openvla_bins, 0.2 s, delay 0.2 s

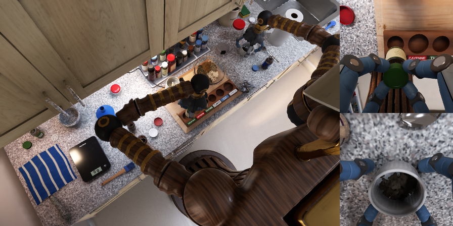R 533 -450 1555, -3 33 94, -29 90 -33, 102, tips 0 -60 179, 60 0 179, 0 62 179, -60 1 179. L 116 -28 1211, -3 34 94, 15 -93 34, 36, tips 0 27 178, 28 0 178, 0 -28 178, -27 0 178. Base. Camera 1333, 3 -34 -94

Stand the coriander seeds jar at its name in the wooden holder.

127 129 128 128 128 128 135 128 128 128 128 128 128 128 128 128 128 128 128 128 128 128 128 128 128 28 128 128 128 128 128 128 128 128 128 128 129 128 128 128 128
